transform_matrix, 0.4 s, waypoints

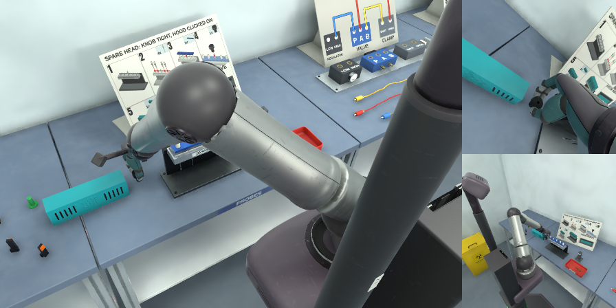R 536 269 920, 0 0 -100, 100 1 0, 22, tips 15 27 125, 24 63 125, 6 65 125, -10 40 58, -21 40 53. Base. Camera -160 380 1657, 61 -35 -71, -49 -87 1
matrix: -0.011 1.000 0.001 0.536 1.000 0.011 0.001 0.269 0.001 0.001 -1.000 0.920; gripper: 0.022; thumb: 0.015 0.027 0.125; index: 0.024 0.063 0.125; middle: 0.006 0.065 0.125; ring: -0.010 0.040 0.058; little: -0.021 0.040 0.053
base: 0.000 0.000 0.000

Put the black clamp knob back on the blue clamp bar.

matrix: -0.011 1.000 0.000 0.535 1.000 0.011 0.002 0.264 0.002 0.000 -1.000 1.024; gripper: 0.007; thumb: 0.016 0.038 0.121; index: 0.023 0.059 0.124; middle: 0.006 0.059 0.123; ring: -0.010 0.041 0.057; little: -0.021 0.040 0.052
base: 0.000 0.000 0.001
